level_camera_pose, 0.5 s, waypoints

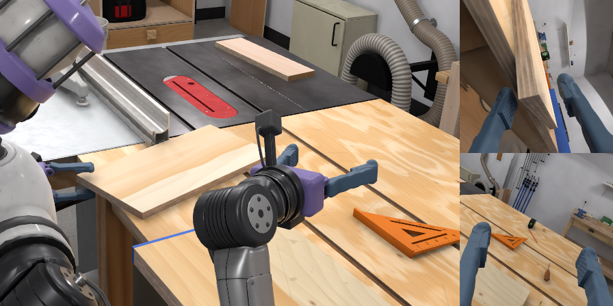R 151 414 828, 59 7 80, 80 -13 -58, 100. L -276 774 1408, 97 0 23, 0 -100 -1, 50. Camera 784, 2 44 90, 100 -5 0
R538603457559507580580487442100 L431693602597500523500400499050

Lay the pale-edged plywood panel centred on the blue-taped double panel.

L431693603597500523500400499010
